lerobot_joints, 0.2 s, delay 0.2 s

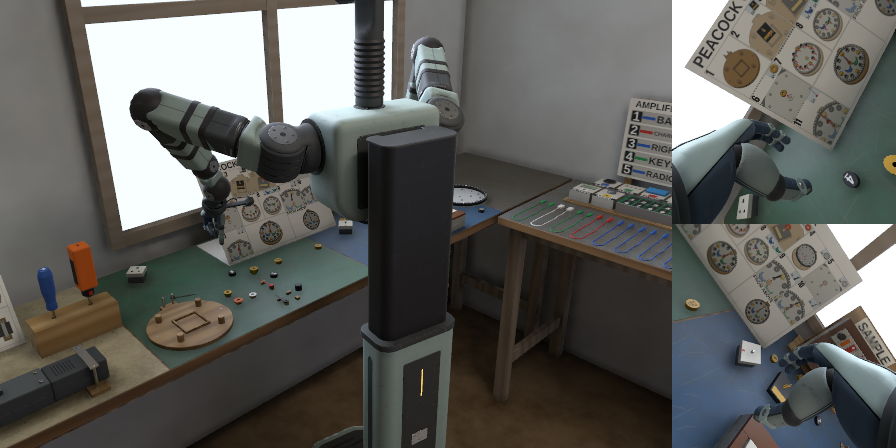R joints 126 28 -8 121 -20 23 -53, 447 -266 116, 0 0 -100, 95 33 0, 58, tips 13 4 104, 20 74 105, 5 75 105, -8 34 55. L joints 119 45 23 123 19 36 -38, 454 239 113, -1 0 -100, -100 8 1, 51, tips 12 -8 105, 20 -71 106, 5 -72 105, -8 -34 55. Torso joints 813. Base. Camera -1016 710 800, 79 -46 -40, -51 -86 -2
{"right_j1.pos": 126.3, "right_j2.pos": 28.1, "right_j3.pos": -8.4, "right_j4.pos": 121.1, "right_j5.pos": -19.8, "right_j6.pos": 23.4, "right_j7.pos": -52.9, "right_grip.pos": 72, "right_thumb_x.pos": 12.8, "right_thumb_y.pos": 4.2, "right_thumb_z.pos": 104.4, "right_index_x.pos": 19.9, "right_index_y.pos": 74.3, "right_index_z.pos": 105.2, "right_middle_x.pos": 5.1, "right_middle_y.pos": 74.7, "right_middle_z.pos": 104.8, "right_ring_x.pos": -8.2, "right_ring_y.pos": 34.0, "right_ring_z.pos": 55.0, "left_j1.pos": 118.6, "left_j2.pos": 44.7, "left_j3.pos": 23.2, "left_j4.pos": 123.4, "left_j5.pos": 19.4, "left_j6.pos": 35.6, "left_j7.pos": -38.0, "left_grip.pos": 63, "left_thumb_x.pos": 12.3, "left_thumb_y.pos": -7.8, "left_thumb_z.pos": 104.7, "left_index_x.pos": 20.1, "left_index_y.pos": -71.4, "left_index_z.pos": 105.7, "left_middle_x.pos": 4.9, "left_middle_y.pos": -71.5, "left_middle_z.pos": 105.4, "left_ring_x.pos": -8.2, "left_ring_y.pos": -33.5, "left_ring_z.pos": 55.4, "t1.pos": 813.4, "forward.pos": 0.0, "left.pos": 0.0, "turn_left.pos": 0.0}

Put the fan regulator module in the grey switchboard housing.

{"right_j1.pos": 118.9, "right_j2.pos": 24.3, "right_j3.pos": -8.7, "right_j4.pos": 99.1, "right_j5.pos": -35.0, "right_j6.pos": -16.1, "right_j7.pos": -83.0, "right_grip.pos": 72, "right_thumb_x.pos": 12.9, "right_thumb_y.pos": 3.7, "right_thumb_z.pos": 104.4, "right_index_x.pos": 19.9, "right_index_y.pos": 74.6, "right_index_z.pos": 105.2, "right_middle_x.pos": 5.1, "right_middle_y.pos": 75.0, "right_middle_z.pos": 104.8, "right_ring_x.pos": -8.2, "right_ring_y.pos": 34.3, "right_ring_z.pos": 54.7, "left_j1.pos": 122.2, "left_j2.pos": 57.1, "left_j3.pos": 14.7, "left_j4.pos": 102.6, "left_j5.pos": 6.3, "left_j6.pos": 6.1, "left_j7.pos": -68.7, "left_grip.pos": 71, "left_thumb_x.pos": 12.4, "left_thumb_y.pos": -4.6, "left_thumb_z.pos": 104.6, "left_index_x.pos": 20.0, "left_index_y.pos": -74.2, "left_index_z.pos": 105.6, "left_middle_x.pos": 4.9, "left_middle_y.pos": -74.2, "left_middle_z.pos": 105.2, "left_ring_x.pos": -8.1, "left_ring_y.pos": -33.6, "left_ring_z.pos": 55.0, "t1.pos": 814.0, "forward.pos": 0.0, "left.pos": 0.0, "turn_left.pos": 0.0}
